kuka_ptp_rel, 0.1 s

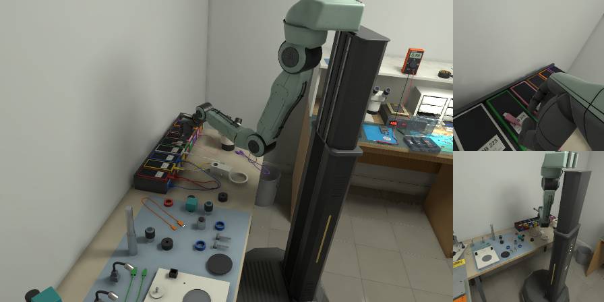R joints 49 10 90 -6 -59 40, 490 -447 863, 34 5 -94, 15 -99 0, 5, tips 22 39 128, 24 74 131, 8 52 90, -14 48 79. Torso joints 729. Base. Camera 456 1127 1745, -11 -85 -52, -99 9 6

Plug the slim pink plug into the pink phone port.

PTP_REL {A1 -1.40, A2 0.16, A3 -0.50, A4 -2.97, A5 -0.64, A6 4.01}
GRIP(5.4)
